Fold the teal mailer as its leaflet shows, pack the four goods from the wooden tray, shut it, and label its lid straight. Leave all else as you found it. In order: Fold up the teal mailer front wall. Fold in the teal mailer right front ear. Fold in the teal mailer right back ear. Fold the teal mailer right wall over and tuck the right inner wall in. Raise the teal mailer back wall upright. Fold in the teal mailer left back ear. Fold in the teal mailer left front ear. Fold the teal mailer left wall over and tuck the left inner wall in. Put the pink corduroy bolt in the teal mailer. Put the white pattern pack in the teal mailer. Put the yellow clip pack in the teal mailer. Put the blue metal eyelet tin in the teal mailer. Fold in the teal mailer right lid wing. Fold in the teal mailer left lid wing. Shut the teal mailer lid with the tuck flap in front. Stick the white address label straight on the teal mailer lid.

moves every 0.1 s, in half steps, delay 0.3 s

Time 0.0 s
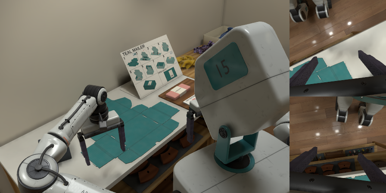C532 R552670447500600500412500453128e624615464 L455669421500600500412500452128e433613351

hold
R500500500498510502500
R500502500495524506500
R500502502493532509500
R500502502493534509500
R500502502493534509500
R500502502491536509500
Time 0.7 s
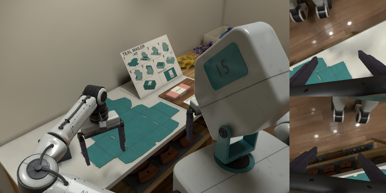C532 R552670447497600498407496464128e626616464 L455669421500600500412500452128e433613351

R500500502491536509500
R500500504493534509500e527504492
R498502504493534509500
R498502502493534509500
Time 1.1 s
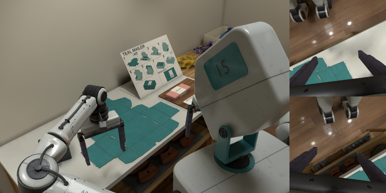C532 R552671448489599493401488491128e631618463 L455669421500600500412500452128e433613351

R500502502493534509500
R500500504493534509500
R500500504493534509500
R500500504493534509500
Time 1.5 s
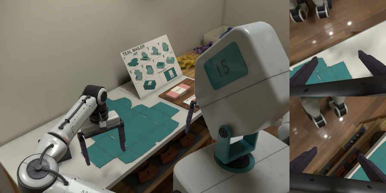C532 R551671448480598492403482518128e637620461 L455669421500600500412500452128e433613351

R498502504491534509500e527506488
R498502504491534509500
R500500504493534509500
R501500506493534509500
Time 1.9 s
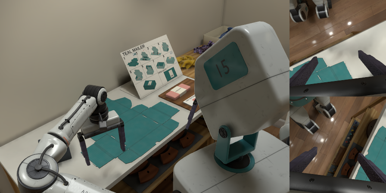C532 R552671449471596493413477544128e644622459 L455669421500600500412500452128e433613351

R501500506493534509500
R501500506493534509500
R501500506493534509500
R501502506493534509500
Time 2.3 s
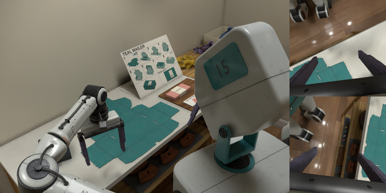C532 R551671450463593496430475567128e649624457 L455669421500600500412500452128e433613351

R500500504495526506500
R500500502
hold
hold
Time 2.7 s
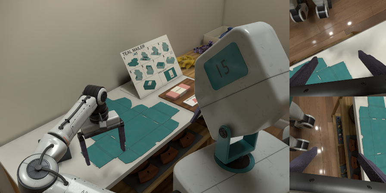C532 R552671452457590501451475584128e654626454 L455669421500600500412500452128e433613351

hold
L500500502
L499502506502502502500
L495504514506504503500
L490506527508506505500
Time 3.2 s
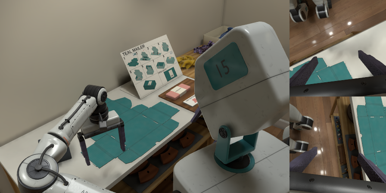C532 R552671452456590502453476585128e654626454 L455669421500600500412500452128e433613351

L487508537513508507500
R500500500 L486508549517510509500
L485508558519514510500
L482508568523518512500e495520516
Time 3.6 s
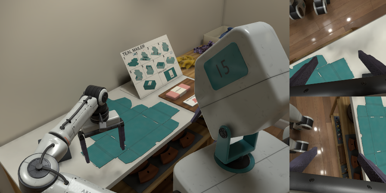C532 R551671452456590502453476585128e654626454 L454670426497600505410500456128e433613352

L481506580527520516500e495522516
L482502588530522519500e498520518
L484494594532526521500e498522520
L487488600534530523500e496528520
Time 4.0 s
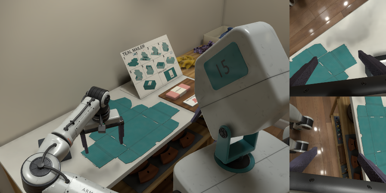C532 R552671452456590502453476585128e654626454 L450672440490597522406498466128e432616355

L491482605536534527500e498528522
L499474608539536531500e498530522
L508466610541538535500e498534522
L517456607543542538500e498538520
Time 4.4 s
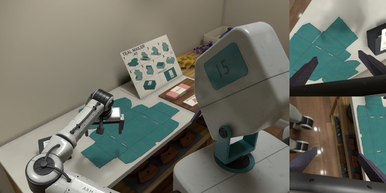C532 R551671452456590502453475585128e654626454 L447670461482587547402488485128e432621359

L529448602544544540500e500540522
L542442595544546544500e500544520
L553438584546546548500e502548522
L564438569547546550500e502552518
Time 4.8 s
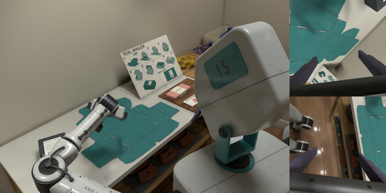C532 R551671452456590502453476585128e654626454 L450662485481562576408462508128e432628365

L573446556547546550500e504556518
Re500500500 L572470542544544548500e503562514
L565510527538542543500
L565544510532542539500
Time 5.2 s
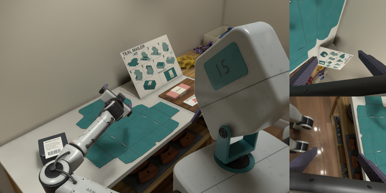C532 R552671452456590502453476585128e654626454 L462649502495528596433428518128e432638370

L572570496528544542500
L579554489528546550500
L584500497536546567500
L584466499543546579500
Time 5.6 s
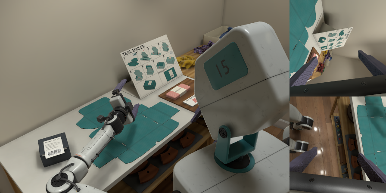C532 R551671452456590502453476585128e654626454 L477654507522504597467406512128e433652372

L580470493543548583500
L569492484539548581500
L556512477537546579500
L542526472533546577500
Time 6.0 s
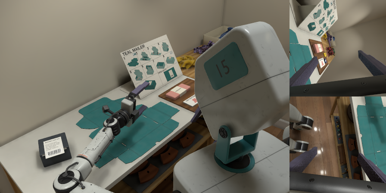C532 R552671452456590502453476585128e654626454 L496654506555499584520403486128e436655376

L525538470527544574500
L509544467522544570500
L493546464518542567500
L477544464514540563500e522468524
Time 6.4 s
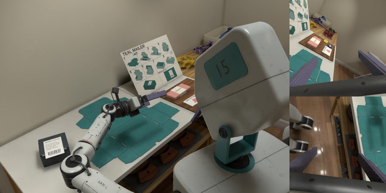C532 R551671452456590502453476585128e654626454 L507657501576520562559438448128e441646384

L467542465509538557500e522472520
L459536465505536552500e524470520
L453528464500532548500e524466520
L451522464498528544500e519472514
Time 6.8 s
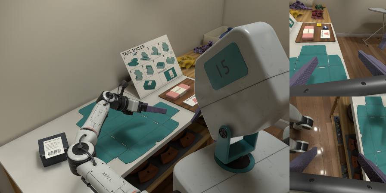C532 R552671452456590502453476585128e654626454 L504668493575552542559478422128e446638389

L451516466495526539500
L453510470495524533500
L455504472494520529500
L462500473494516523500
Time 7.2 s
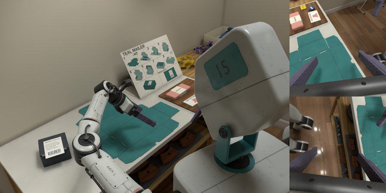C532 R552671452456590502453476585128e654626454 L493673485560576526543497410128e450632393

L468498479494512519500
L475498484495508514500
L483498487497506510500
L487500493497504506500
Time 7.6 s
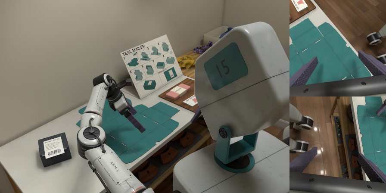C532 R551671452456590502453476585128e654626454 L484674479547587515530500404128e454627395

hold
L500500500
hold
hold
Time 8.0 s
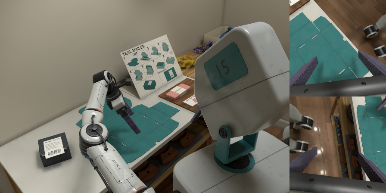C532 R551671452456590502453476585128e654626454 L480674477541591511526500403128e455625396

hold
B500500496
B500500486
B500500475
R502500500 L504500502 B500500464
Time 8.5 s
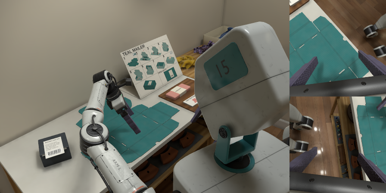C532 R552671452456590502453476585128e654626454 L480674477541591511526500403128e456625396

B500500454
R502500500 B500500445
B500500438
L502500500 B500500432
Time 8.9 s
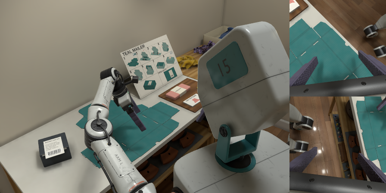C532 R558671452457590505460476588128e661626447 L489674482542591508519500402128e459625403

B500500428
B500500425
B500500424
B500500424
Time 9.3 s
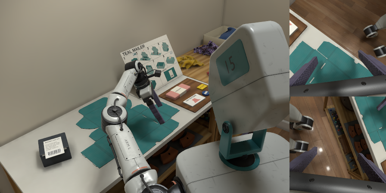C532 R577671451458590513477476594128e677627426 L515674494542591499500499400128e470625422

B500500427
B500500431
R500500500 B500500437
B500500444
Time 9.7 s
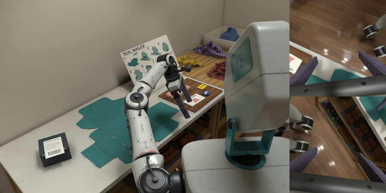C532 R599671444462590523500475597128e691627397 L549674501541591489476499403128e489625441

B500500452
B500500461
L498500502 B500500472
B500500484
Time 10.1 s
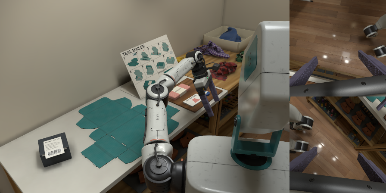C532 R617671435467590530519475595128e697627370 L578674500538591482458499409128e507625454

R498500502 L496500500 B501500494
B507500499
B518500501
B531500500
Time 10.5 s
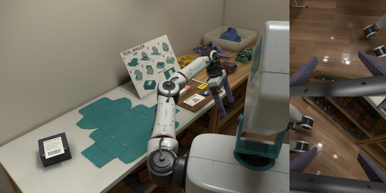C532 R624671429470590532528475593128e698627358 L591674498536591478449500414128e517625458

B542500500
B550500499
B557500499
B561500500
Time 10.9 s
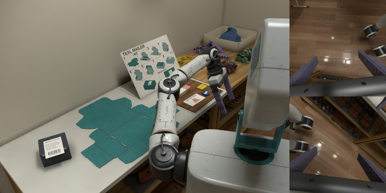C532 R626671437471590533528475593128e700627365 L593674505536591479449500414128e518625466

B562500500
B561500499
B558500499
B552500500
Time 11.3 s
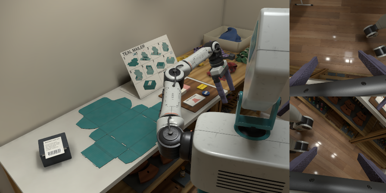C532 R633671460471590532528475593128e707626389 L601674529536591478449500414128e526625489

B545500500
B535500500
B524500500
B511500500
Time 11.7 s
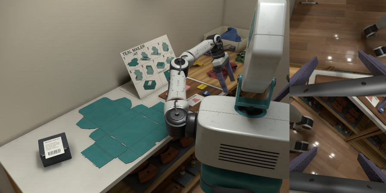C532 R641671485471590532528476593128e714626413 L609674554536591478449499414128e533625514

B502500502
B499500507
B499500515
B500500523
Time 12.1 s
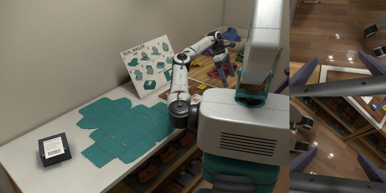C532 R644671497471590532528476593128e718626424 L612674565536591478449499414128e537625525

R498500500 B501500531
L498500500 B501500537
B500500544
B500500550
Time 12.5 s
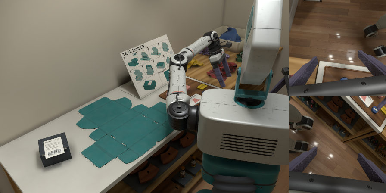C532 R641671498469590531524476594128e717627430 L606674565537591480453500412128e532625523

B500500556
R498500502 L498500500 B500500561
L498500500 B500500566
B500500570
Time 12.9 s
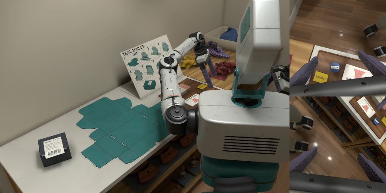C532 R630671506465590527511476596128e715626448 L586674567540591485465500406128e519625515

B500500573
B500500576
B500500579
B500500580
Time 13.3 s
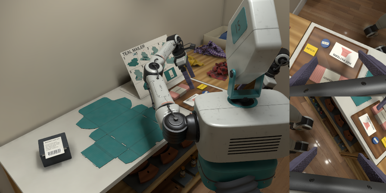C532 R611671514461590519491476597128e706626475 L556674565542591493485500401128e501625501

B500500581
B500500581
B500500580
B500500579
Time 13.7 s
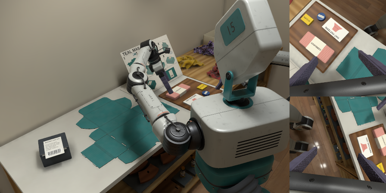C532 R588671518457590509468476592128e690626503 L521674555542591504509500400128e484625479

B500500577
B500500574
B500500571
B500500567
